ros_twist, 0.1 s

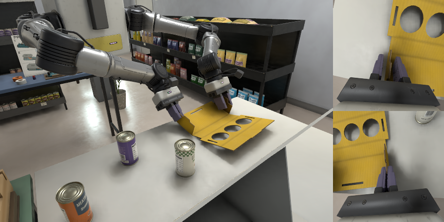R 547 2 48, 69 -6 -72, -8 -100 0, 2. L 609 207 36, 50 -3 -87, -7 -100 0, 26. Base. Camera 999 -463 411, -66 60 -46, 69 72 -6

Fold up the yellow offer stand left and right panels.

right_twist: {linear: {x: -0.013, y: 0.002, z: -0.034}, angular: {x: -0.07, y: -0.43, z: 0.00}}
right_gripper: {position: 0.000}
left_twist: {linear: {x: 0.000, y: 0.000, z: 0.130}, angular: {x: -0.09, y: 0.01, z: 0.00}}
left_gripper: {position: 0.066}
cmd_vel: {linear: {x: 0.000, y: 0.000}, angular: {z: 0.00}}
